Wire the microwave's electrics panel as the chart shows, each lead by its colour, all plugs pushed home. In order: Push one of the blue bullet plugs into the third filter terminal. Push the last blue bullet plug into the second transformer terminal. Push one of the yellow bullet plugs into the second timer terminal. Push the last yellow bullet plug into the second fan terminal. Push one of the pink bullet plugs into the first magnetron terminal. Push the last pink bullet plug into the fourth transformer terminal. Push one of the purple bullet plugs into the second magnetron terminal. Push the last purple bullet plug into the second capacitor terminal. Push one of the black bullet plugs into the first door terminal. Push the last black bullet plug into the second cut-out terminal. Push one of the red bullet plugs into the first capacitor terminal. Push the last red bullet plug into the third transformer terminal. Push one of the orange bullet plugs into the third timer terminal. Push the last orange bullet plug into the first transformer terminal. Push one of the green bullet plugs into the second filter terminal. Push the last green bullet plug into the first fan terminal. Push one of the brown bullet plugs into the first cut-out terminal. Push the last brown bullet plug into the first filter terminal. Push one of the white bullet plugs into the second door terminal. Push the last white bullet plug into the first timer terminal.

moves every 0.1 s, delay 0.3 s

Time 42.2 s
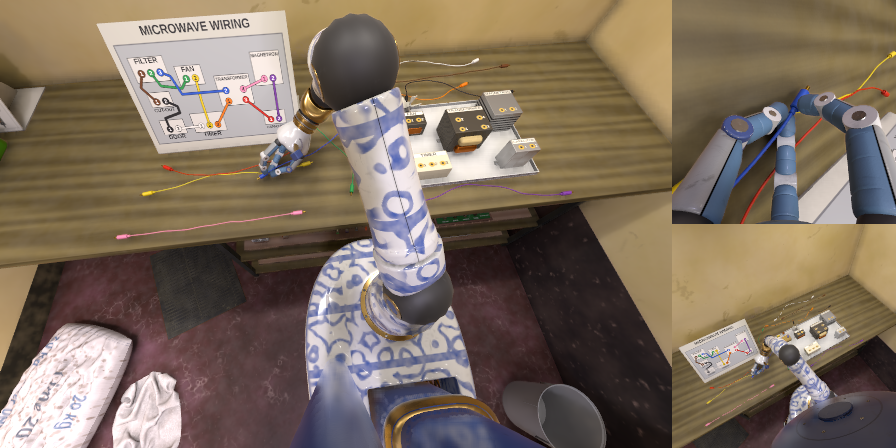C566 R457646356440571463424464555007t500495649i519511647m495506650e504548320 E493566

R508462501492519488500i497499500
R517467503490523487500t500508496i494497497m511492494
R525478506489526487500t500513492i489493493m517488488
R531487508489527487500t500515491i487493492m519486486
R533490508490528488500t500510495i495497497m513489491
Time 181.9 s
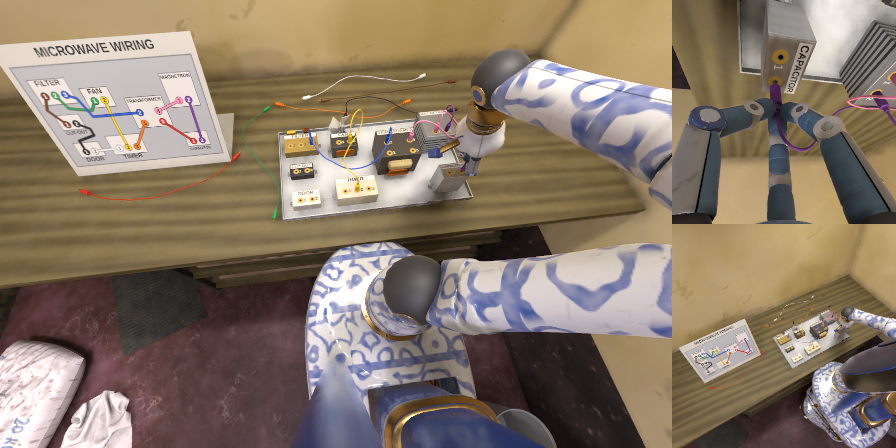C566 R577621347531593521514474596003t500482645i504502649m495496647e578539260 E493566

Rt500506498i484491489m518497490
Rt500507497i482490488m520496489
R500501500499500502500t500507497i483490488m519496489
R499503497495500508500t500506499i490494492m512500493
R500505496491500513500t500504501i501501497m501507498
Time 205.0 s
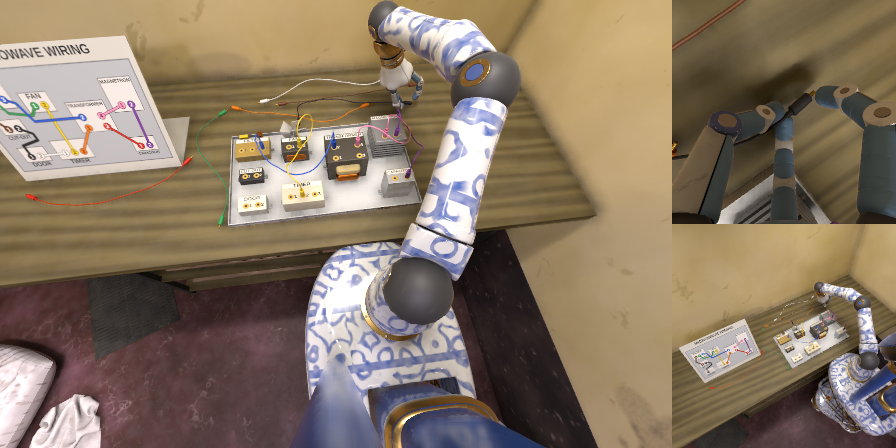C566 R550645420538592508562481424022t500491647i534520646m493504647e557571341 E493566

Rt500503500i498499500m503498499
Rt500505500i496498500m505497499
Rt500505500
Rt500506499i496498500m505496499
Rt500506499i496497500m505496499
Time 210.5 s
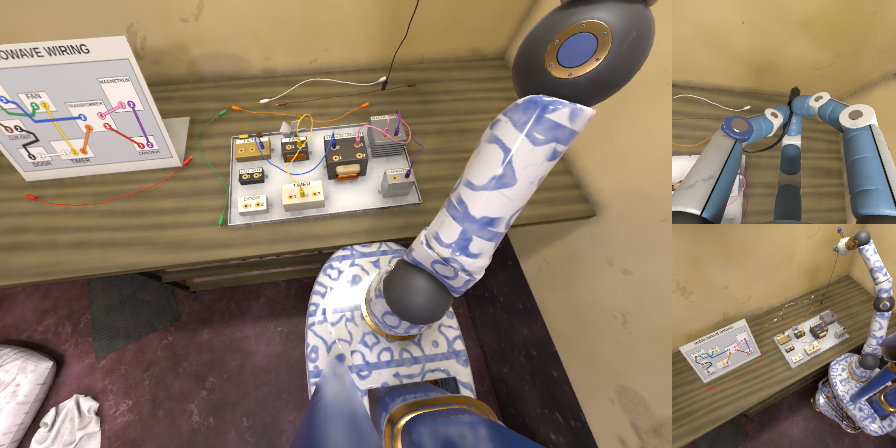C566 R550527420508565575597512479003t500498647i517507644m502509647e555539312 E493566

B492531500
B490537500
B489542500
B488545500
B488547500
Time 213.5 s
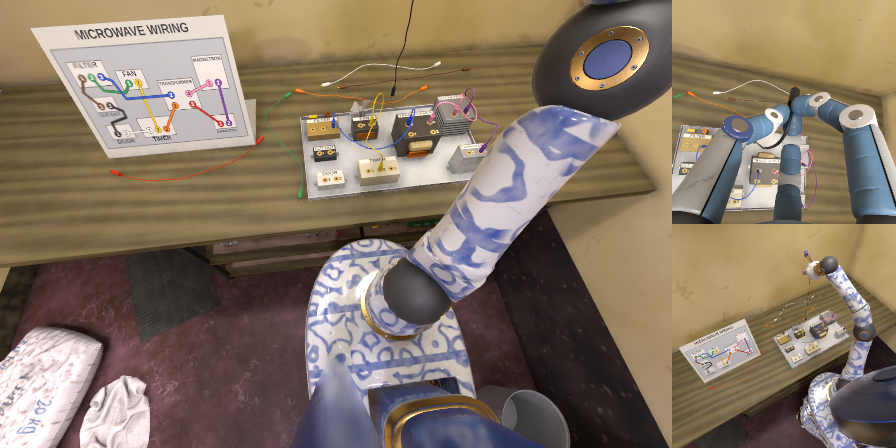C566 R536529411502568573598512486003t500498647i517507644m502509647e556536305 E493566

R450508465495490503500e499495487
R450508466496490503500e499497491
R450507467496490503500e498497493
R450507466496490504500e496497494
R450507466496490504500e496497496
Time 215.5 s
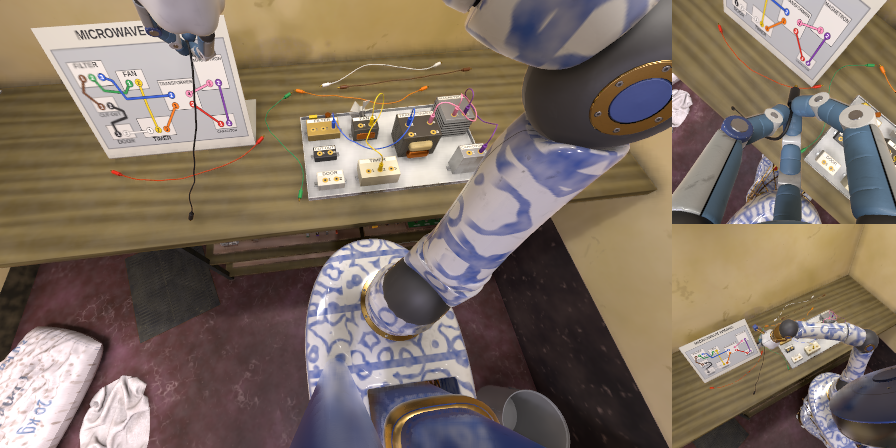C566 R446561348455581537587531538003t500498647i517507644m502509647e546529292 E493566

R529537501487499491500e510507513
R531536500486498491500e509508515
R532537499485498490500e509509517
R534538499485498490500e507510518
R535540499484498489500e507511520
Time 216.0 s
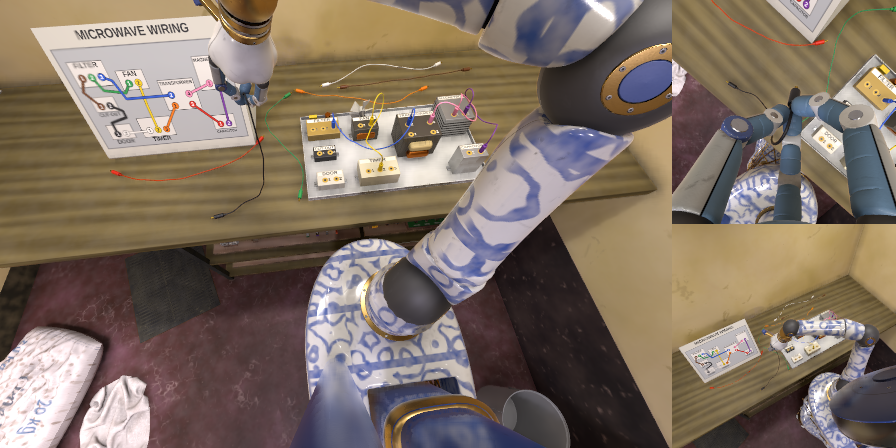C566 R460583349465592520590526534003t500498647i517507644m502509647e553532298 E493566

R536541500483498489500e506512522
R536542500483499489500e505514525
R535543499483499488500e504517527
R531544500483498488500
R524543501483498489500
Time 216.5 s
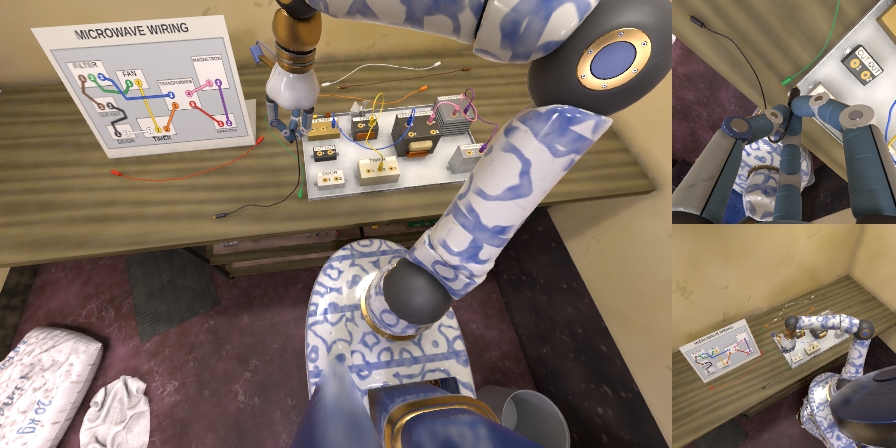C566 R478605347483598492593519531003t500498647i517507644m502509647e557538308 E493566

R513535501486498491500
R505525500490499493500
R500513500
R500504500499500499500
R500500500
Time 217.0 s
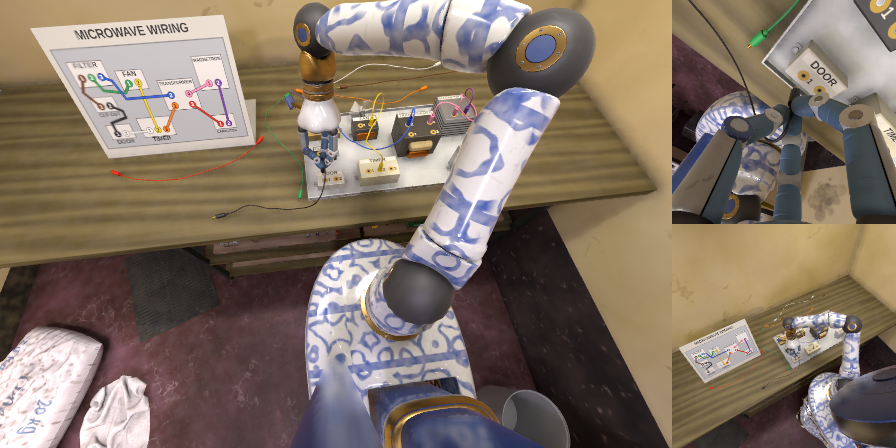C566 R491626346501593463595511530003t500498647i517507644m502509647e556548323 E493566

hold
hold
hold
R500499500
hold
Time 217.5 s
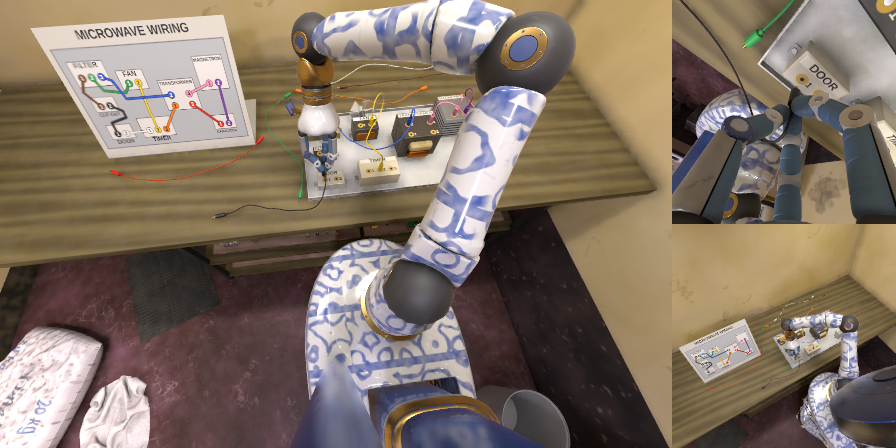C566 R491628346503592461595509530003t500498647i517507644m502509647e555551327 E493566

R500499500
hold
hold
R501500499505500501500
R501500497510500502500
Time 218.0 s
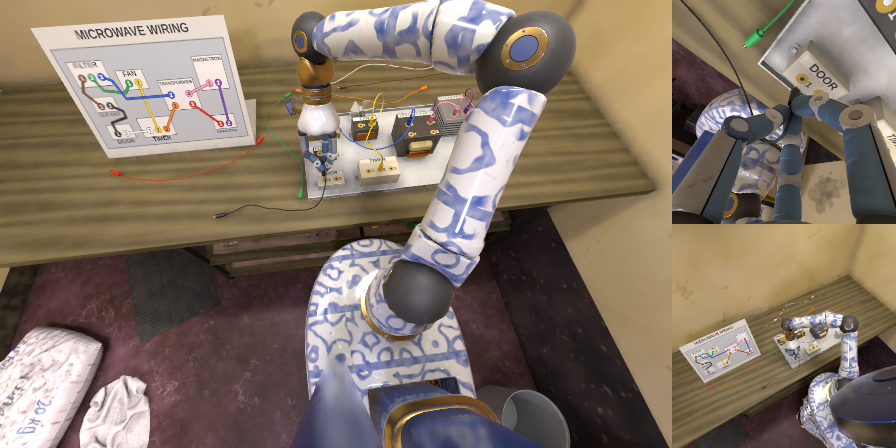C566 R491628346503592461595509530003t500498647i517507644m502509647e555550327 E493566

R502499496513500503500
R501499497512501503500e509487478
R501500498507501502500
hold
hold
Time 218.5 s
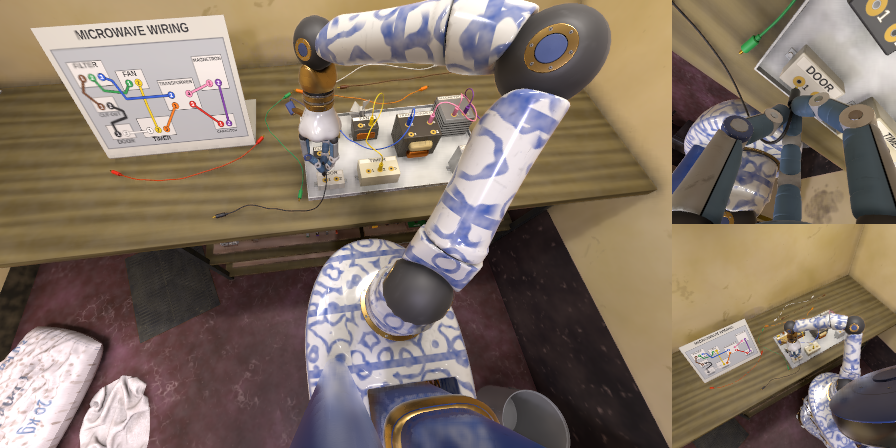C566 R492628346500597475595508531003t500498647i517507645m502509647e557546321 E493566

hold
R500502501501500501500
R499505501
R500505500501500501500
R501504499
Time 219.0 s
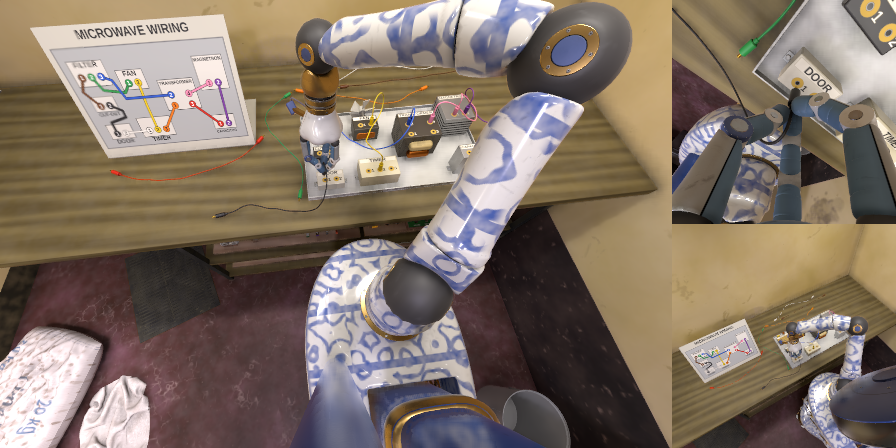C566 R491628346499598479595508531003t500498647i517507645m502509647e558544317 E493566

R501503499
R501502499
R501502499
R501502499
R500503500
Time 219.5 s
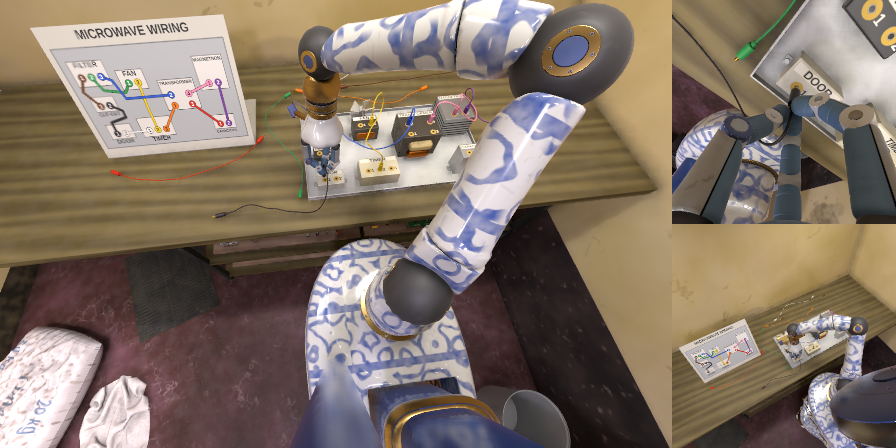C566 R492630346497598480595509531003t500498647i517507645m502509647e559544317 E493566

R500503500
R500502500
hold
hold
hold
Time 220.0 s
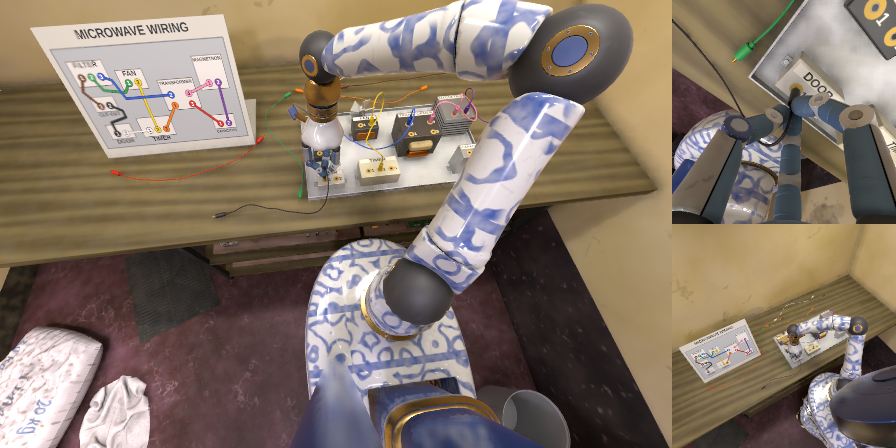C566 R492632345497598480595509531003t500498647i517507644m502509647e559544317 E493566

hold
hold
R500501500
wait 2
R500502502502500500500m506489494
R500504504504500500500t500504497i495500500m503491496
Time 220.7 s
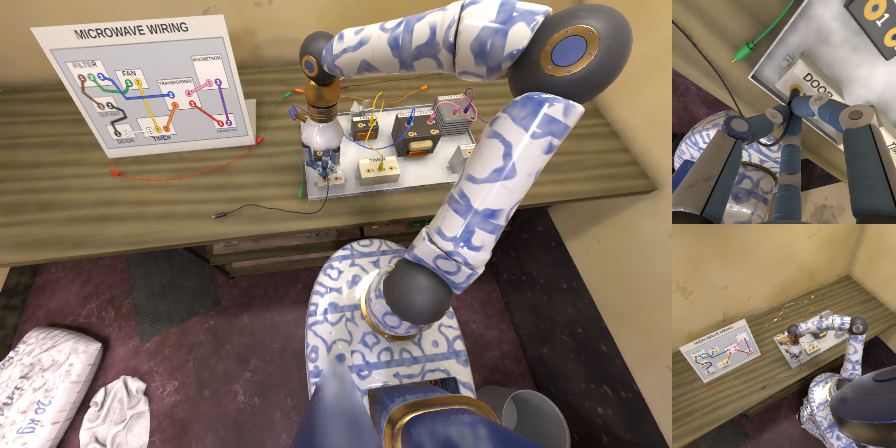C566 R492632345497598480595509531003t500498647i517507644m502509647e559544318 E493566

R500504503507500499500t500496499i493499501m496496498
R500503502509500498500t500492500i492498502m491498500
R500502500507500499500i492498501m490499500
Rt500495500i493498500m493500501
Ri493500500
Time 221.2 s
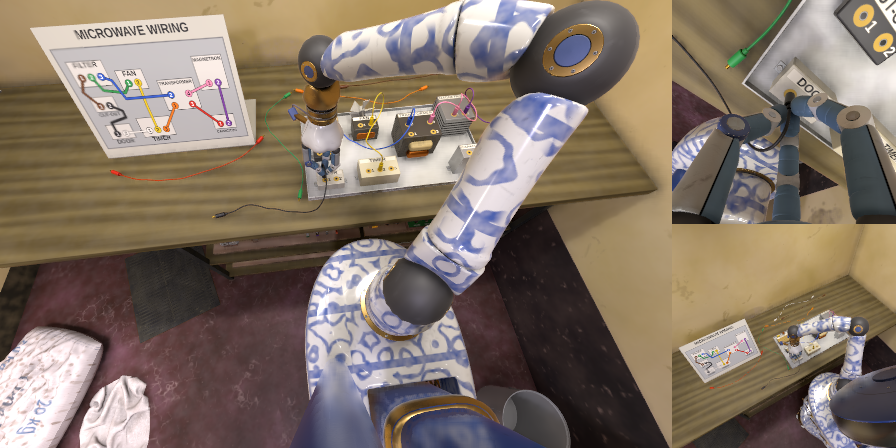C566 R492633347498599487595506531002t500495646i515507646m500505646e558543316 E493566

Ri493500499
Ri494500499
hold
Rt500501500
R500500500i497499498
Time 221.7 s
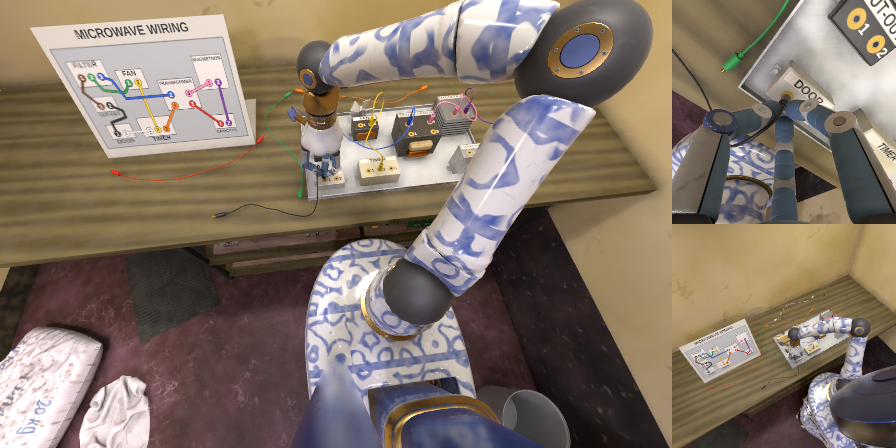C566 R492633347499600491595504531005t500488647i509505647m492505646e557541313 E493566

Rt500502500
Rt500501499i497497498m502499500
R500499500i499497499m504497500
Ri500498500
R500498500t500501500m505497500
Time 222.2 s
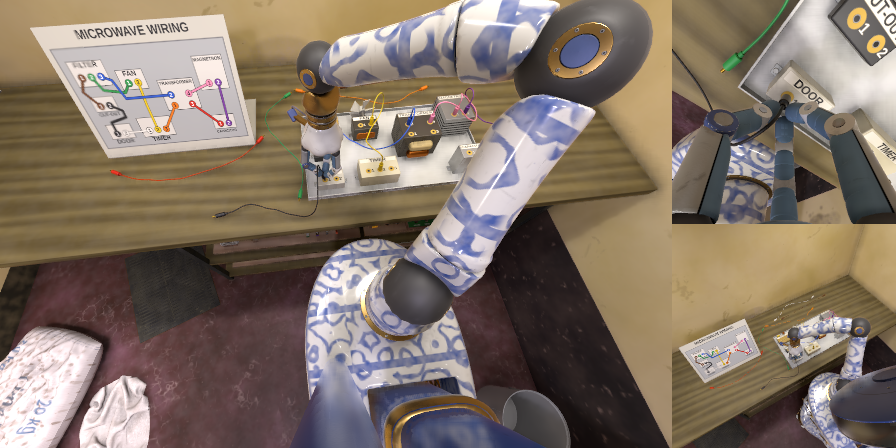C566 R492633347499600491595504531004t500489647i507506647m492505647e557541313 E493566

R500499500m506497499
R502502501i498498499m504498499
R505504502t500505498i492495496m507497496
R505506502t500509496i487493493m511494493
R502508501t500507497i490495495m508496495
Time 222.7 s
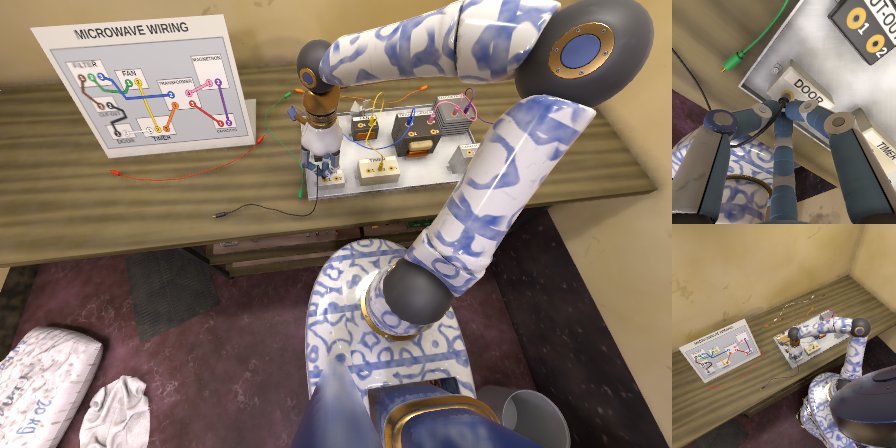C566 R492633347499600491595504531002t500488647i509505648m495502648e557541313 E493566

R501509500m508496495
R501510499t500506497i489493494m509495494
R501510499t500507497i488492493m511494493
Ri487492492m512493492
R499499500t500508496i487492492m513493491
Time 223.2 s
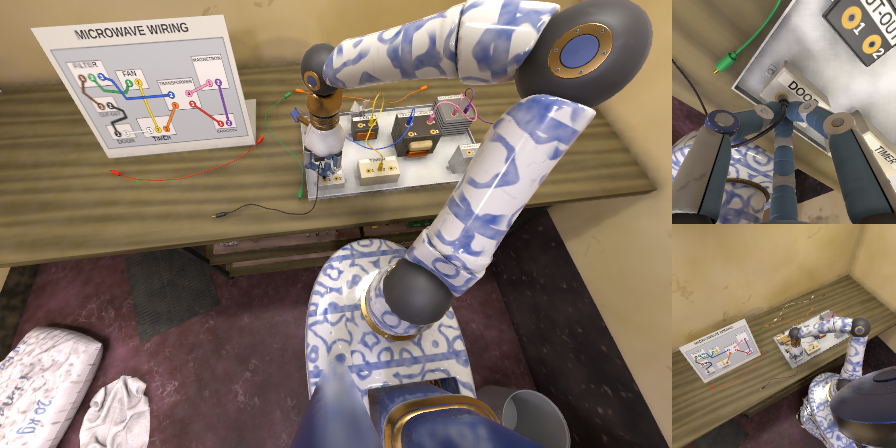C566 R493635348498600492595504531000t500491646i507505647m496502647e558541314 E493566

R500494500t500509495i486492491m514493490
R500493500t500507496i488493492m512494492
Rt500504498i492496495m508496495
Rt500505498i491496495m510496495
Rt500507497i489495494m511495493
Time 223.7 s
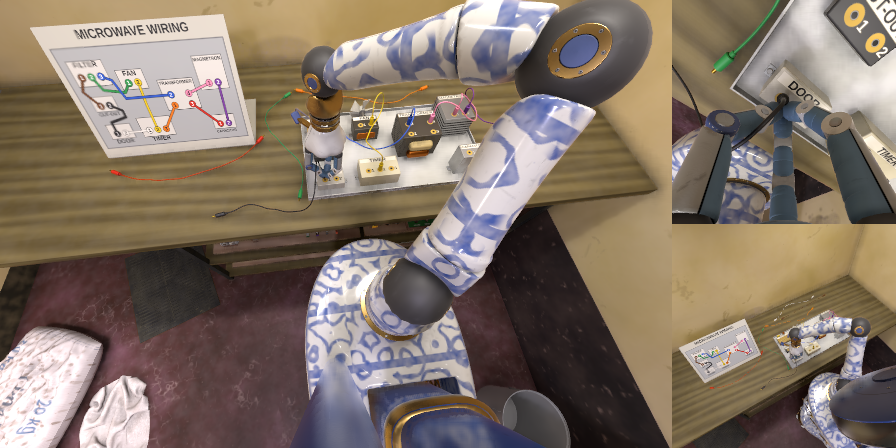C566 R493635348499600491595504531000t500491646i507503647m496501647e558541313 E493566

R500500500t500508496i488494493m512494492
Ri487493492m514493491
Rt500509495i486493491
hold
Rt500508496i487494492m513494492
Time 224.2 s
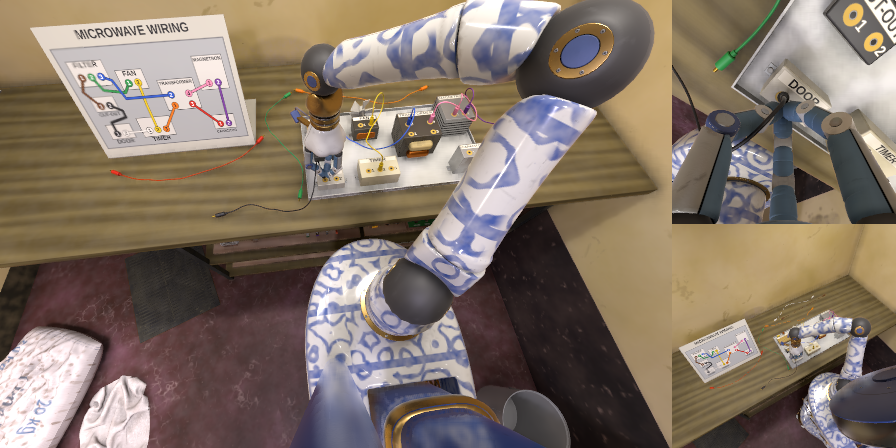C566 R493635348499600491595504531000t500491646i507503647m495501647e558541313 E493566

Rt500501498i495498496m505498495
Rt500492500i507505499m492506499
Rt500487501i513508500m486510500
Rm486509501
Rt500493501i508505501
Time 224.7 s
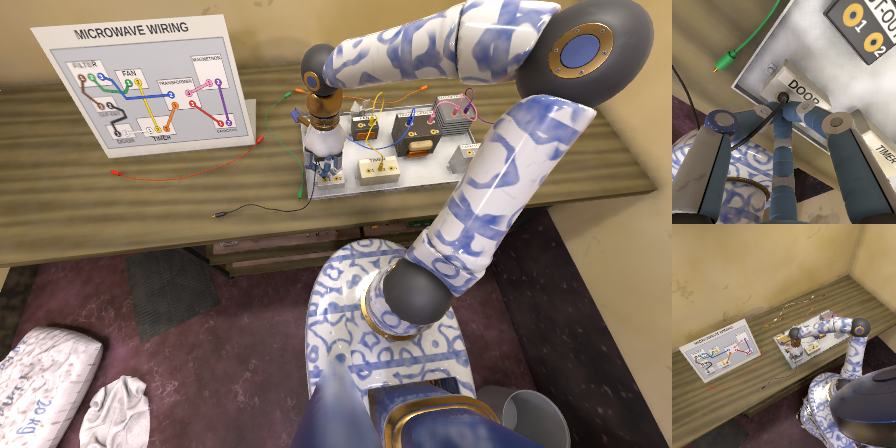C566 R493635348499600491595504531000t500490645i507503646m495502646e558541313 E493566

hold
hold
hold
hold
R500499500
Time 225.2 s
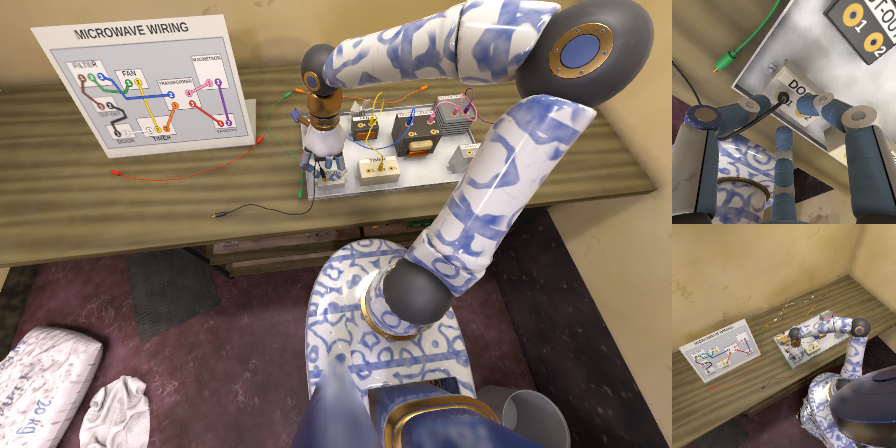C566 R493635348499600491595504531029t500477647i519511646m480511647e558541313 E493566

hold
R500497500
R500490500e503499498
R500483500e503497495
R500480500501500500500e502495492
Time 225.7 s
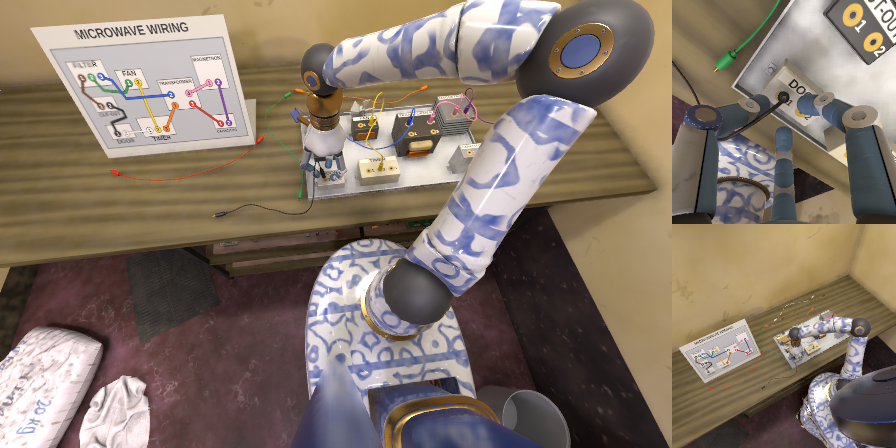C566 R493634348499600491595504531030t500477647i520511646m480511647e558541313 E493566

R500479500
R500478499502500499500
R500477500
R500476499502500500500
R500480500502500500500
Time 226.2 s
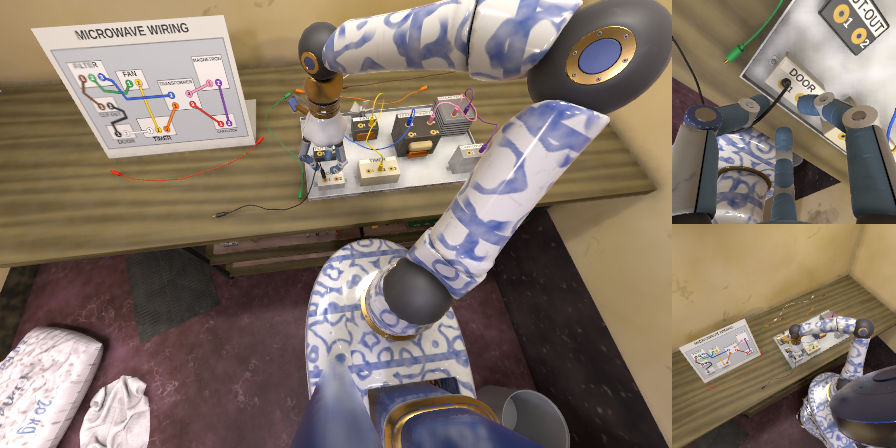C566 R493625348499600493595504531030t500477647i520511646m480511647e559539310 E493566

R500488500
hold
hold
hold
hold
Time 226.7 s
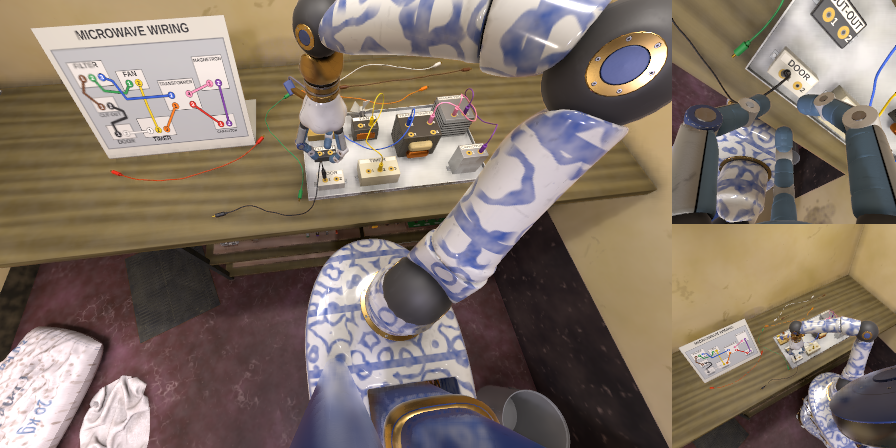C566 R493616348499600496595502531030t500477647i520511646m480511647e558536304 E493566

hold
hold
hold
R498506502e500503505
R497512504501500500500e498504508
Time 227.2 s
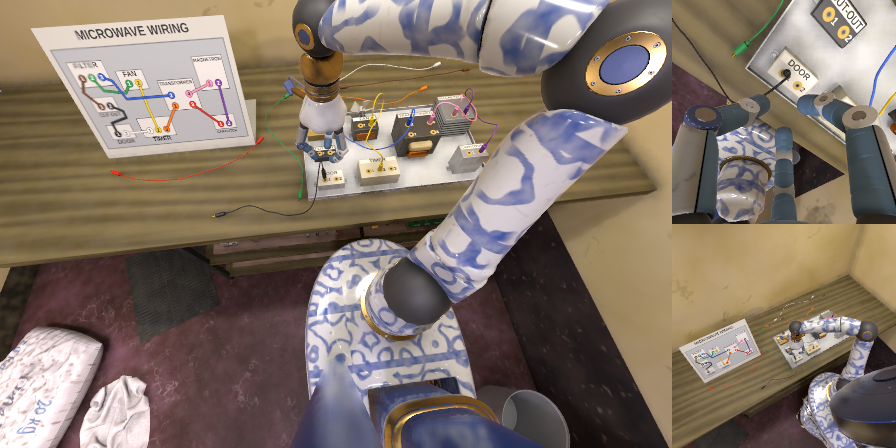C566 R493616348499600496595502531030t500477647i520511646m480511647e558536304 E493566

R496516506502499500500e497503508
R496516506503499500500e495502507
R496515505e495502507
R497515504502501500500e496502506
R498516503
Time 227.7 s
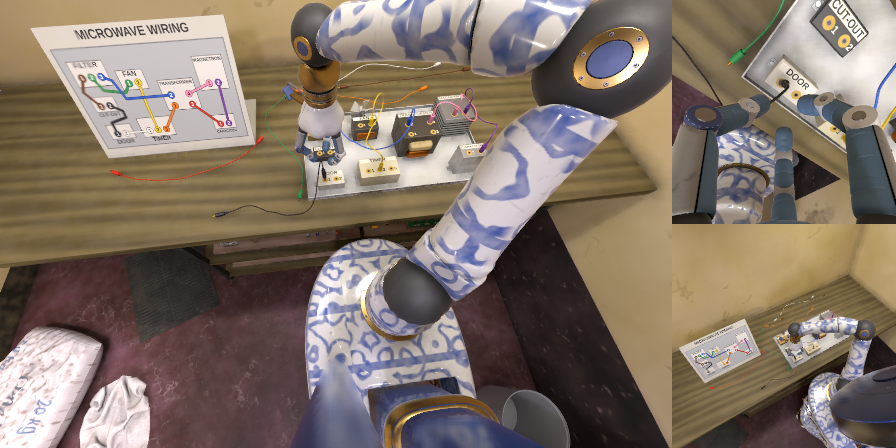C566 R492621349500600497595501532030t500477647i520511646m480511647e557537306 E493566

R500516501501500500500
R500516500
R500514500
R500508500
hold
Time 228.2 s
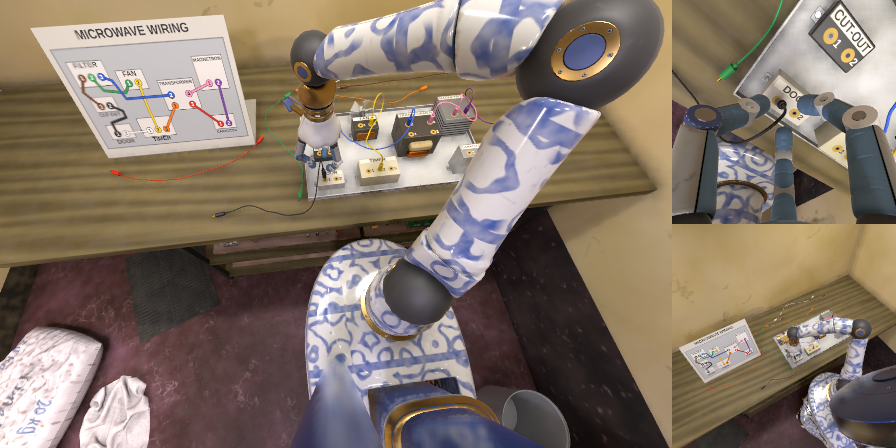C566 R491630351500600500595500532030t500477647i520511646m480511647e555538310 E493566

hold
R500500500t500503500i498499500m502499500
Rt500506500i496498500m504498500
Ri496498500m504498500
Rt500506500i496498500m504498500
Rt500506500i496498500m504497500
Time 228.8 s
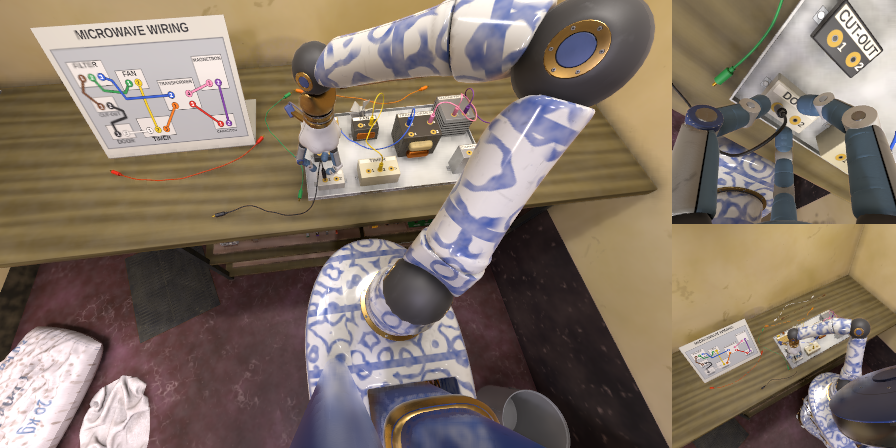C566 R491633351500600500595500532027t500479647i519511646m481511647e555539311 E493566

Rt500506500i496497500m504497500
Rt500506500i496497500m505497500
Rt500506500i496497500m505498500
Rt500506500i495498500m505498500
Rt500505500i495498500m505497500
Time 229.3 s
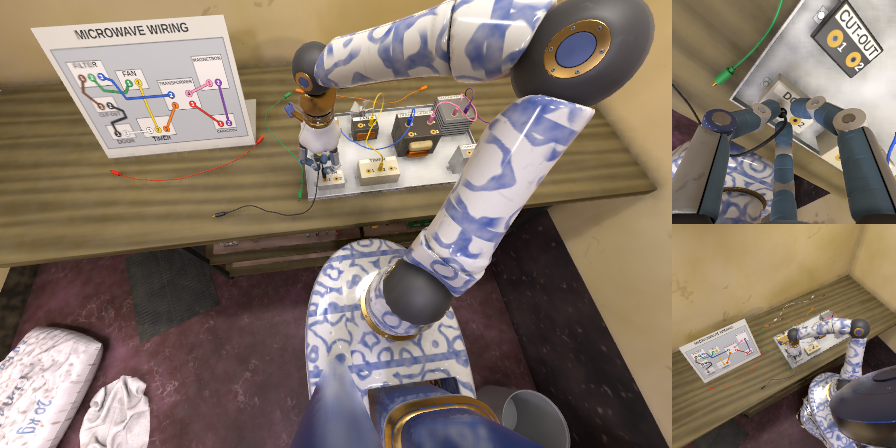C566 R491633351500600500595500532012t500488647i513507647m487507647e555539311 E493566

Rt500506500i495497500m501499500
Rt500501499i495497499
Ri494496499
Rt500503498i497498498m503498498
Rt500508497i494496496m507496496
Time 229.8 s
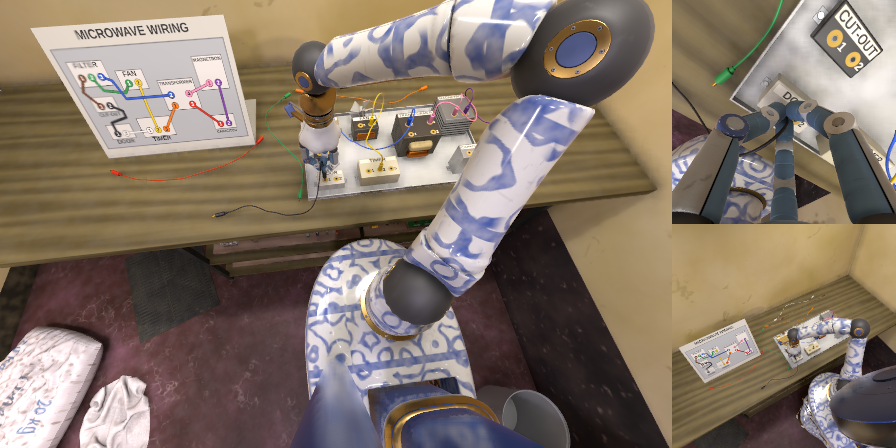C566 R491633351500600500595500532002t500494648i508505648m490506648e555539311 E493566

Rt500510496i492495495m510494495
R501500498t500509496
R501500495i492494495m509494495
R501501494
R501501494
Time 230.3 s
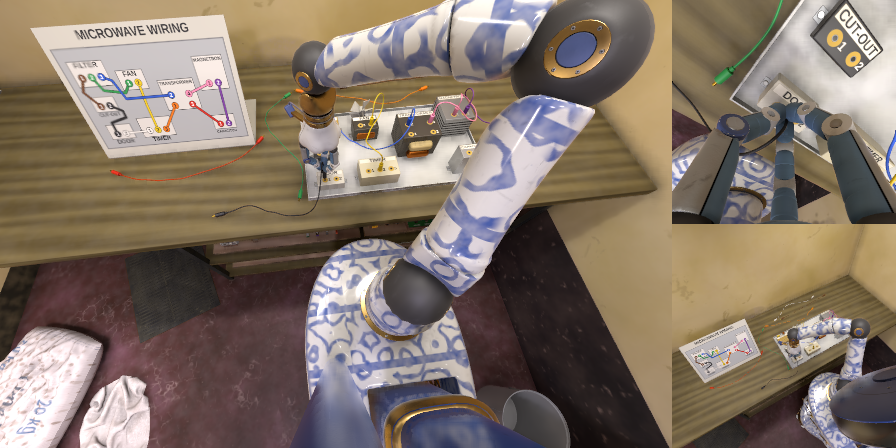C566 R491633351500600500595500532000t500495647i506505647m491506648e555539311 E493566

R502502494
R502503494
hold
hold
hold
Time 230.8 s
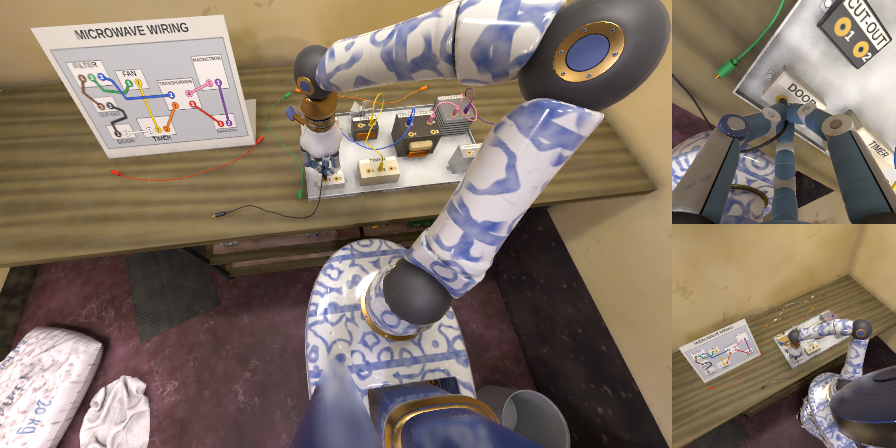C566 R492633348500600500595500532000t500496647i505506647m491506647e555538309 E493566

R498502498
R496503497
R496506497
R498509499
R500510500
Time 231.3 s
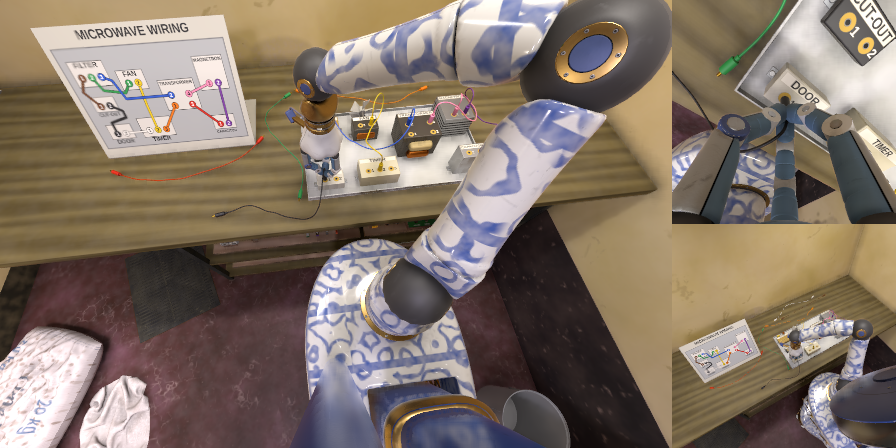C566 R491633347500600500595500532000t500496647i505506647m492506647e555537308 E493566

R500511500
hold
hold
R500505499e503503504
R501497499t500507497i489494494m511494495
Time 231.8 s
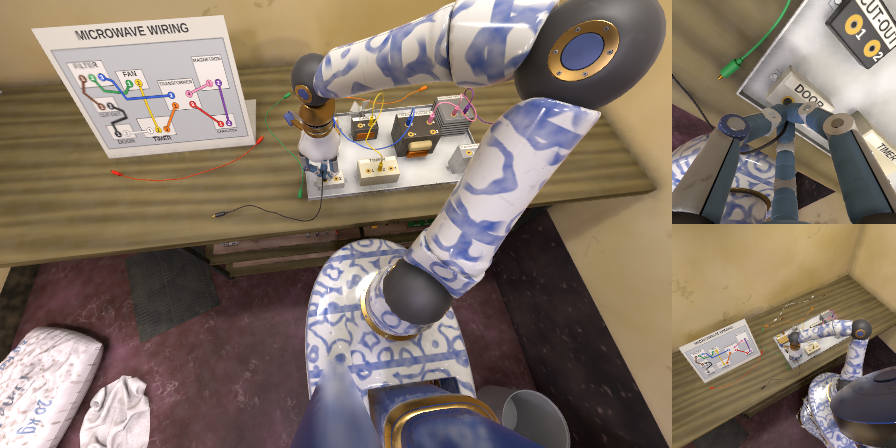C566 R491634347500600500595500532000t500497646i506505647m491507647e554538309 E493566

Rt500508496i488494493m512493494
R500498500i486494492m513493493
R500499500t500507496i488495493m511494494
hold
Rt500506497m510494494
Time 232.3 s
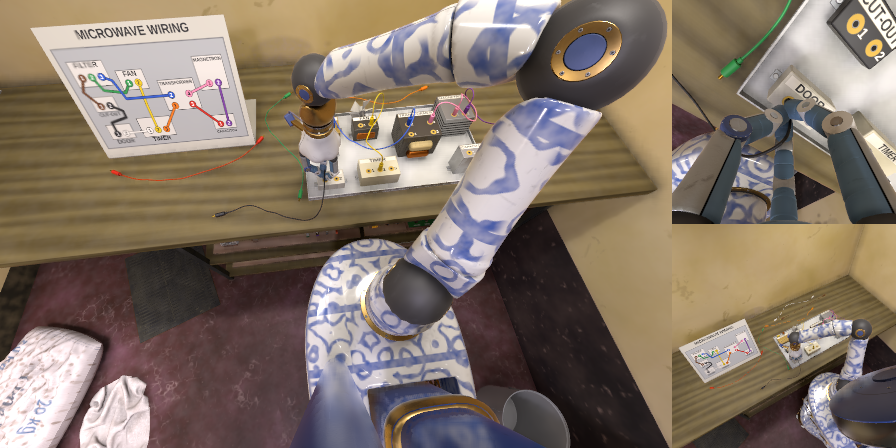C566 R491634346500600500595500532000t500498646i509503648m491505647e555538309 E493566

Rt500499499i493498496m505497496
Rt500488500i503504498m496502498
Rt500482501i510508499m490506499
Rt500486500i512509500m489507500
Rt500489500m492505501
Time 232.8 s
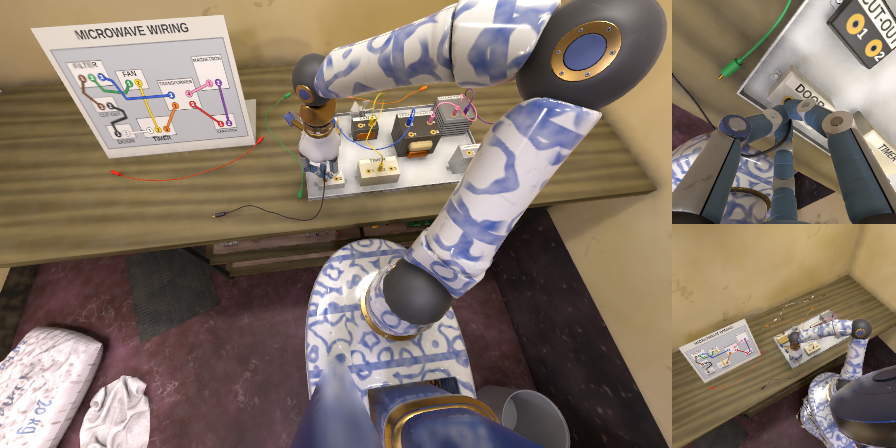C566 R491634346500600500595500532000t500497646i508503647m491505647e555538309 E493566

Ri504503500
Ri501501500
hold
hold
R500499500
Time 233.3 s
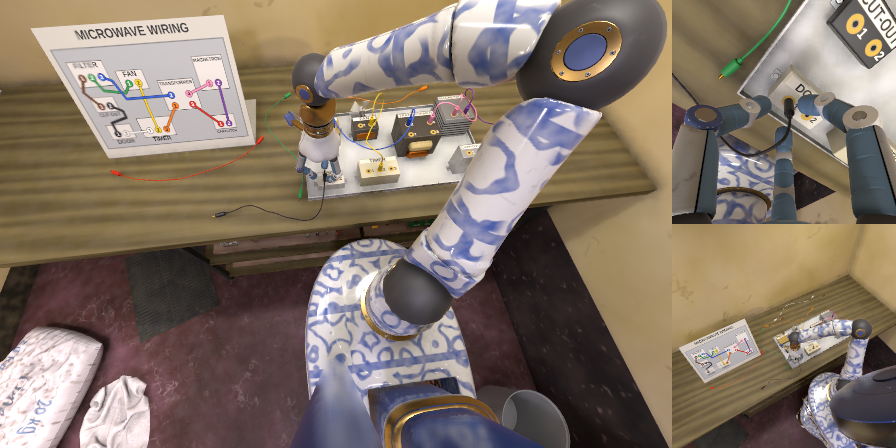C566 R491634346500600500595500532030t500477646i520512646m480511646e555538309 E493566

hold
R500498500
R500492500
R500485500
R500480500
R500479500
R500478500e503498493
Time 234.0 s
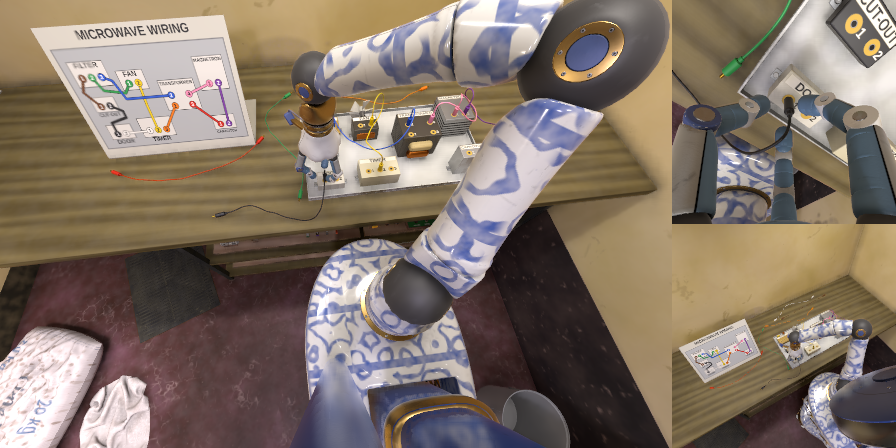C566 R491633346500600500595500532030t500477646i520512646m480511646e555538309 E493566

R500477500e503499494
R500477500e502498494
R500478499e501497494
R500486499
hold
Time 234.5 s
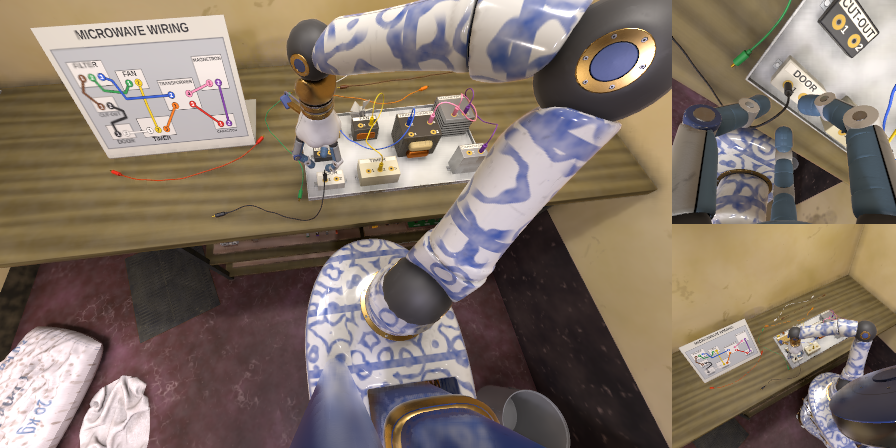C566 R491621346500600500595500532030t500477646i520512646m480511646e557536304 E493566

hold
hold
hold
B498504500
B495512500
B492522500
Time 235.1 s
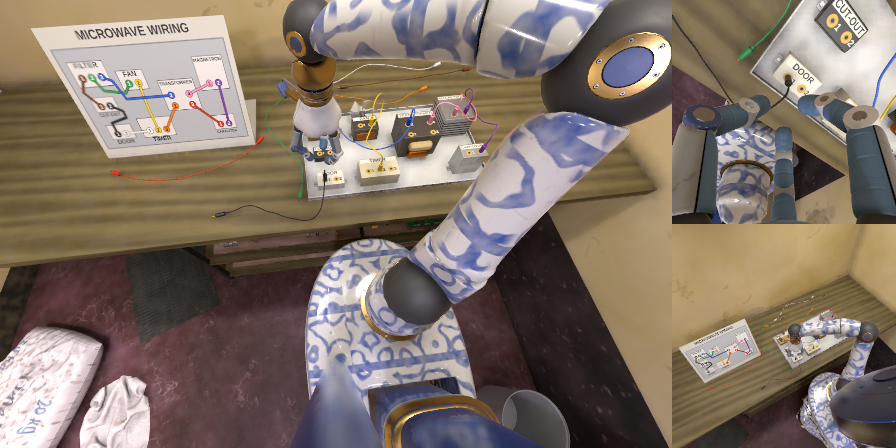C566 R491616346500600500595500532030t500477646i520512646m480511646e557535302 E493566

B489529500
B487535500
B485538500
B485540500
B485539500
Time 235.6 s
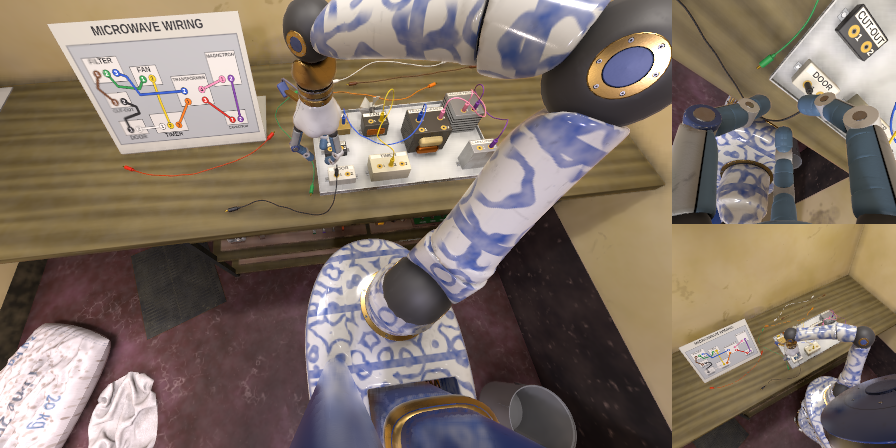C566 R491616346500600500595500532030t500477646i520512646m480511646e559535303 E493566

B486536500
B488531500
B491523500
B495515500
hold
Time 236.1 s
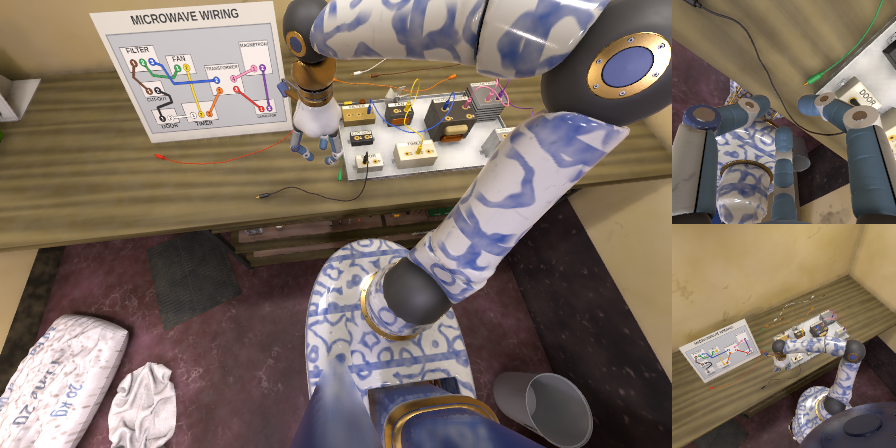C566 R491616346500600500595500532030t500477646i520512646m480511646e559535303 E493566

hold
hold
hold
hold
R498501500500495500500
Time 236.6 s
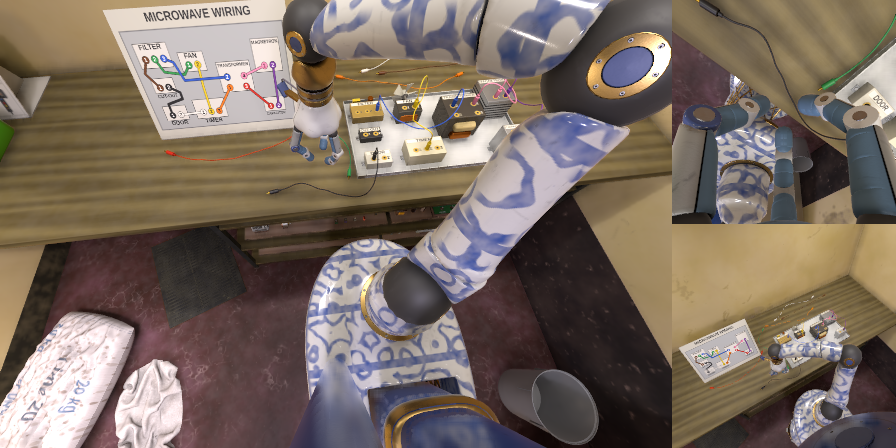C566 R491616346500600500595500532030t500477646i520512646m480511646e557535302 E493566

R495503499500489500500
R491505499500482500500
R489507498500477499500e500509519
R487508498500472499500e500512523
R486509498500470500500e499513523
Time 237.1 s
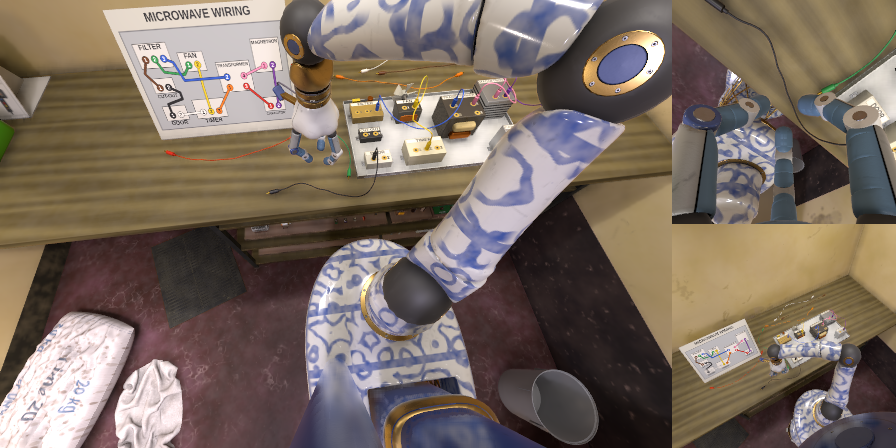C566 R489617346500600500591500542030t500477646i520512646m480511646e557536304 E493566

R486509498500469500500e497513523
R485509498500469499500e496514523
R485509498500469499500e494514523
R485510498500469499500e494515522
R486509498500469500500
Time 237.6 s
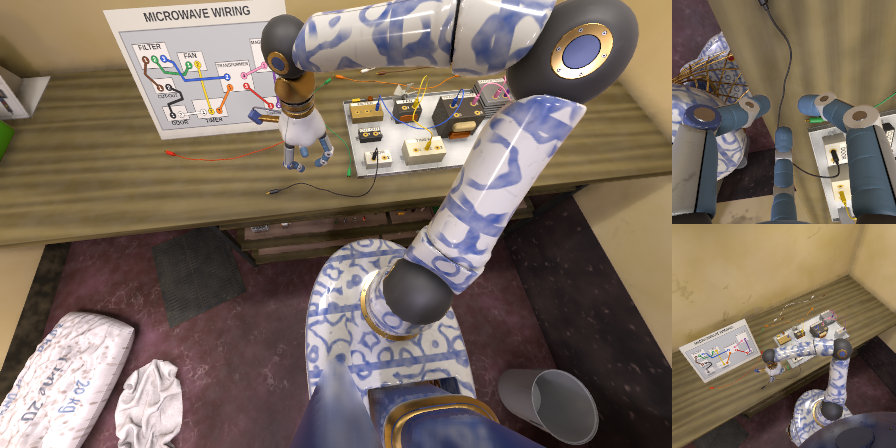C566 R482621345501600500558499582030t500477646i520512646m480511646e556542315 E493566

R486509498499469500500
R486509498499469499500
R485510498500469499500e489516520
R485509498500469499500e489517520
R486509498499469499500e489517518
